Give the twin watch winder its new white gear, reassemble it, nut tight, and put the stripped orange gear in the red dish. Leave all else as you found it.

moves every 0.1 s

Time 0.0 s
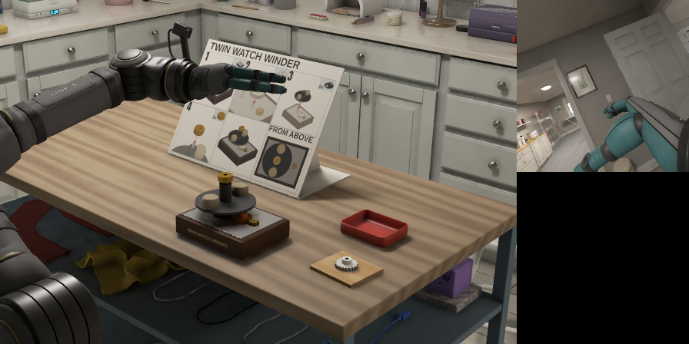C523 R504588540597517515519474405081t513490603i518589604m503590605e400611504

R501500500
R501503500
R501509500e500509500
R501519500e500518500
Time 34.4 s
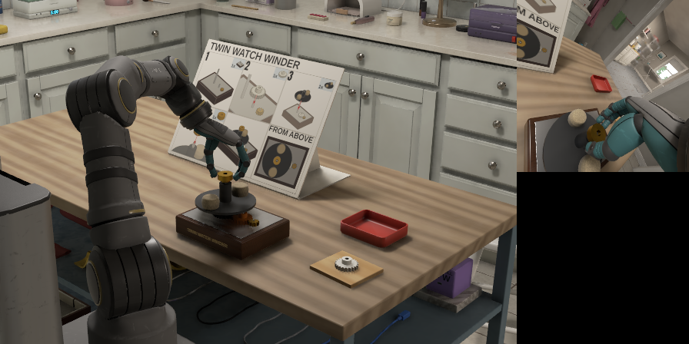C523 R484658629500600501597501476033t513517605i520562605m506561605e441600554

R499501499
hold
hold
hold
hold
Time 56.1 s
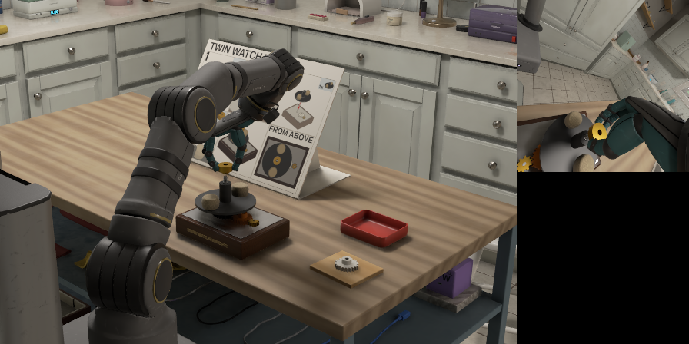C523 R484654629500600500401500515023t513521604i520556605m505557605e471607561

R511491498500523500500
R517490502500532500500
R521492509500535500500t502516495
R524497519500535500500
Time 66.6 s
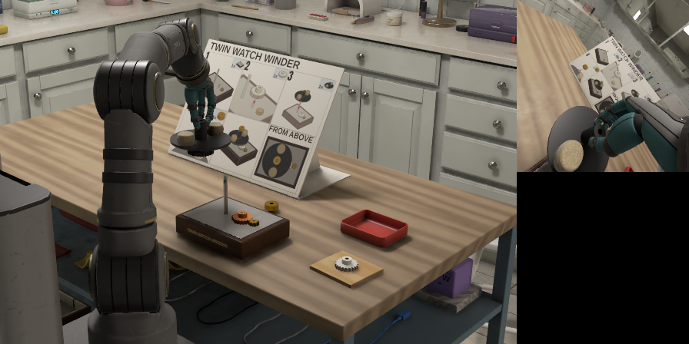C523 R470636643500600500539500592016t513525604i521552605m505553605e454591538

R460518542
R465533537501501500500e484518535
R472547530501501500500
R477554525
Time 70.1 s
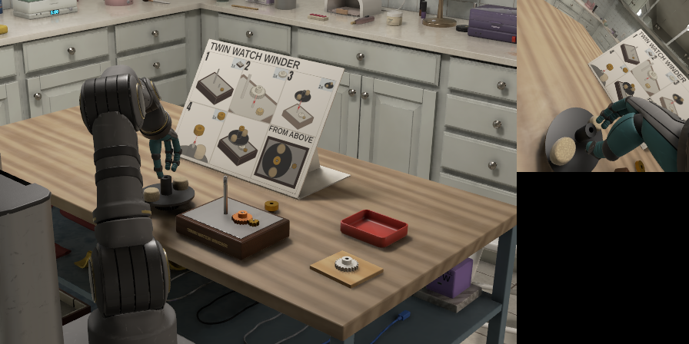C523 R452667658501600504541497591032t512517605i520561605m506561606e445600555

R509479441517497499500
R514486438515499500500
R520492439511503501500
R529496443506508501500
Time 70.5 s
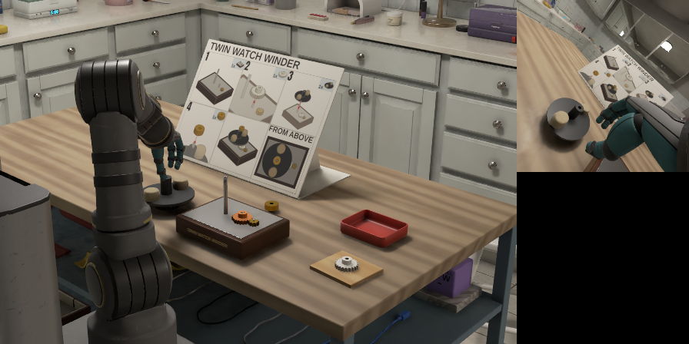C523 R457660639501598522540479589032t512517605i520561605m506561606e450589532

R537498448502512501500
R542499451499514500500
R545500453498515500500
R548500457497514500500
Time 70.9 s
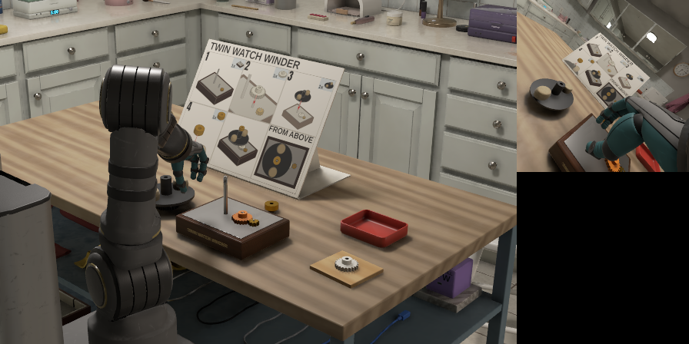C523 R469660622503597523552478583032t512517605i520561605m505561606e461588516

R550500464496513500500
R548502478492506501500e513503488
R541504498487493501500e510501510
R532505512486484502500
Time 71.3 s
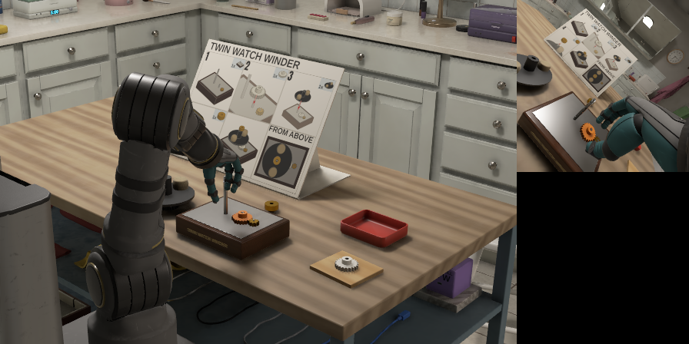C523 R485661613504599515558486580032t512517605i520561605m505561606e466589511

R522504518489483501500
R514503516492486501500
R510501514494489501500
R509502513494491501500e499500522
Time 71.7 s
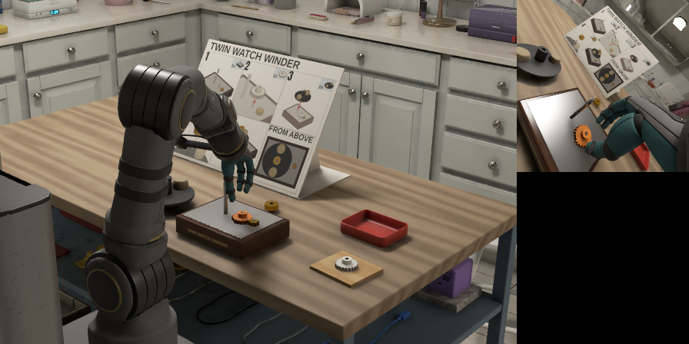C523 R491662618500600503543497590032t512517605i520561605m505561606e466589520

R507507511496494500500e503501518
R505511508e507502513
R503510504e507502507
R502506501e504501503
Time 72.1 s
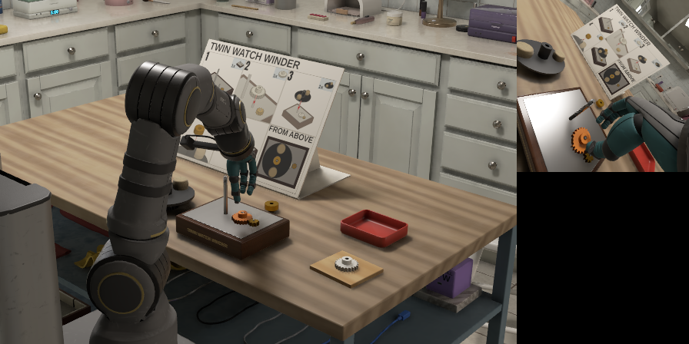C523 R492665621500600500538500592032t512517605i520561605m505561606e468589525

Re501500501
hold
hold
R501510500t500504500i500497500m500497500
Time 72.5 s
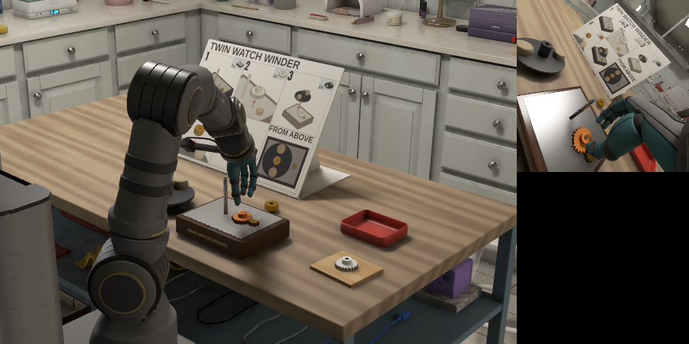C523 R492666621500600500538500592032t512517605i520561605m505561606e468589525

R501520500i500499500m500498500
R501525500t501511498i500496499m500495498
R501521499t500502500i500499500m500499500
R500513499t501508498i500496499m500496499
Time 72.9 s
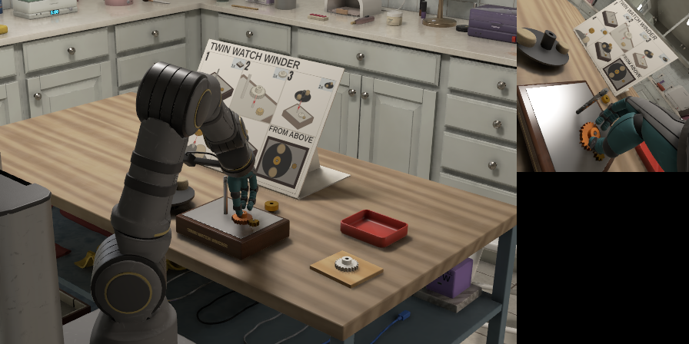C523 R493673621500600500538500592021t513524604i520558605m505558605e471590527

Rt500497501i500500501m500500501
Ri500499500
R501500500
R501500500
hold
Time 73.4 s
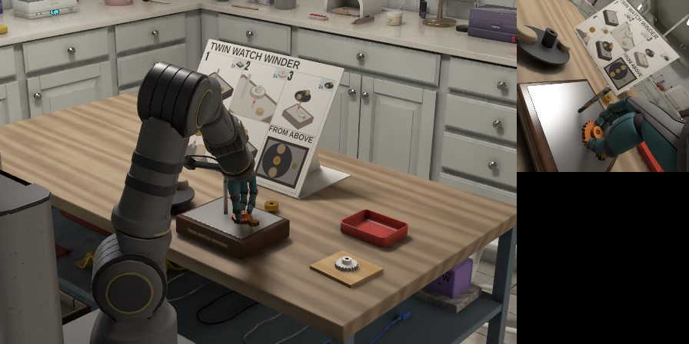C523 R493674621500600500538500592023t513522605i520557605m505557605e471590528

Rt500506500i500496501m500495500
hold
Rt500506500i500495500m500494500
Rt500506500i500493500m500494500
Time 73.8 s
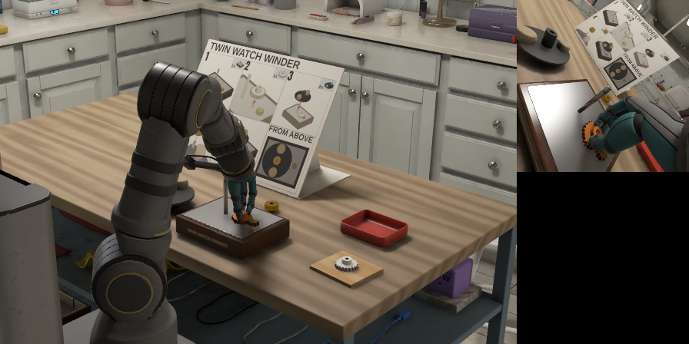C523 R492674621500600500538500592014t513527605i520553606m506552606e471590528

Rt500500499i500493500m500499500
Rt500505498i500497499m500498499
Rt501511496i499496497m500496497
Rt501517495i498495497m499494497
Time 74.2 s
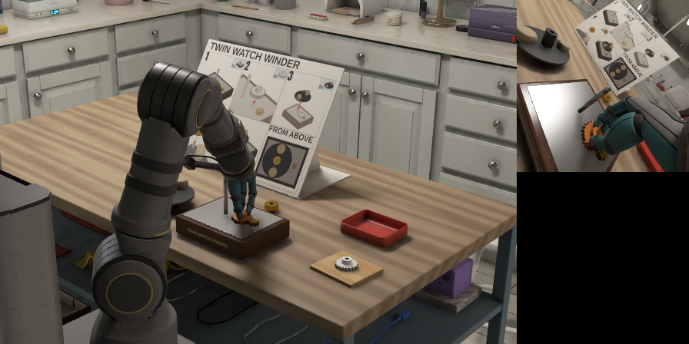C523 R493674621500600500538500592011t513527604i520551605m506551605e471590528

R501497500
R501491500i499494498
R501484500t501513496i499493498
R501478500
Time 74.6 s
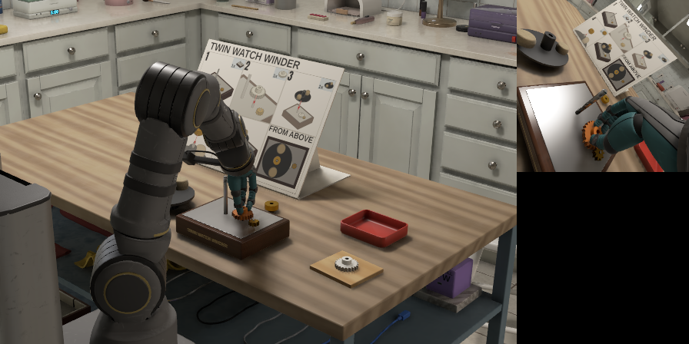C523 R493671621500600500538500592010t513529604i520551605m505551605e470590527

R500480500
R500487500500499500500
hold
hold
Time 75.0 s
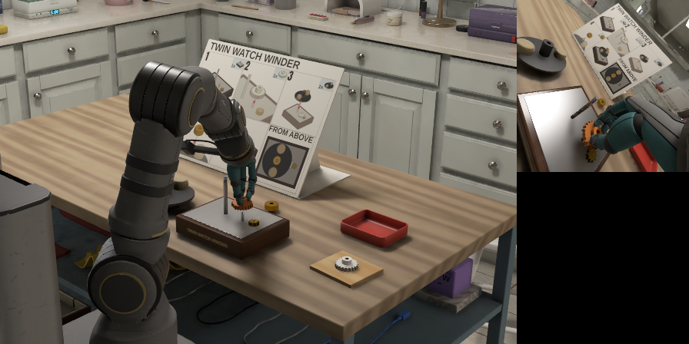C523 R492667621500600500538500593010t513529604i520551606m505551605e469589525

hold
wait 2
R512499500505492495500
R524498500511483490500
R533497500515476486500
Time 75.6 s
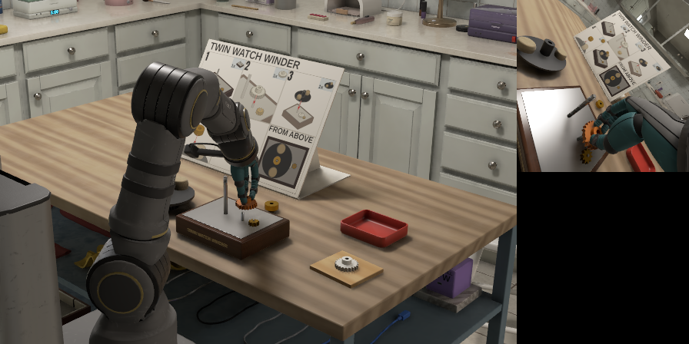C523 R495667621505600505530494595010t513529604i520551606m505551605e471590523

R536497500517474485500
R537497500517473484500
R540497500517475485500
R548498502513485488500
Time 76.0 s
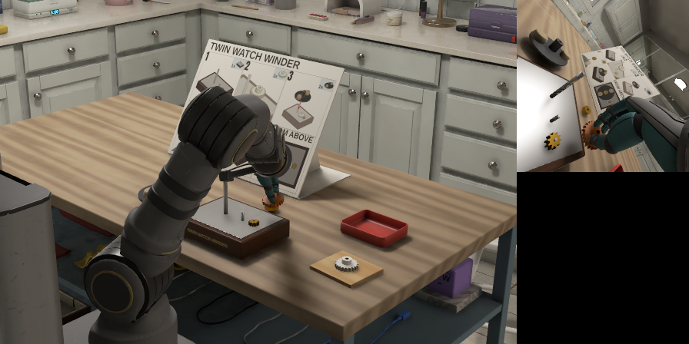C523 R506666622516596525501475597010t513529604i520551606m505551605e490598513

R557499504508497492500
R563501505504507496500
R566502505503512498500
R567503505503516501500
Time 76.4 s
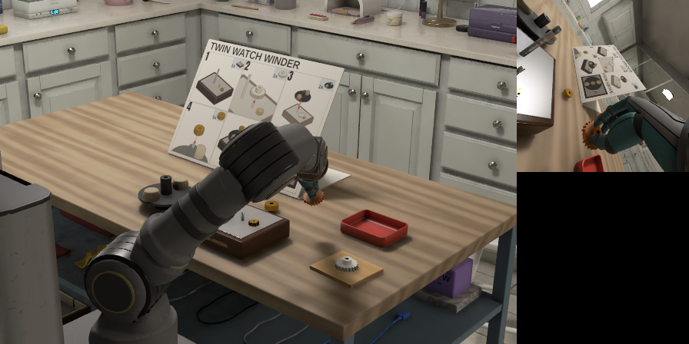C523 R529665624524591535495465594010t513529604i520551606m505551605e501608512

R565505505503519503500
R559507505503521504500
R551507505503521505500
R537508504502516503500
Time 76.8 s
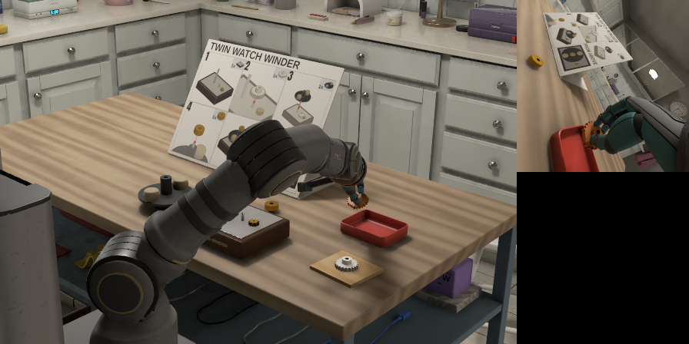C523 R549668626527591532518463591010t513529604i520551606m505551605e502609520

R524508502
R512507501
hold
hold
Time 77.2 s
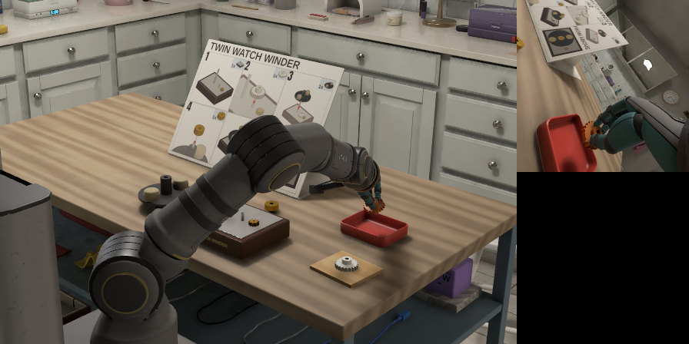C523 R556671627529591530525462589010t513529604i520551605m505551605e502609525

hold
hold
hold
R503509501493500507500
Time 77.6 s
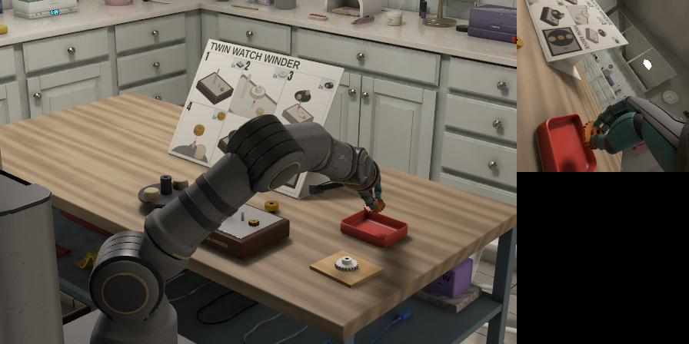C523 R556671627529591530525463589010t513529604i520551605m505551605e502609525

R506518501486500513500i498492497
R508525502482500517500
R507526501483500517500
R504523502487500513500
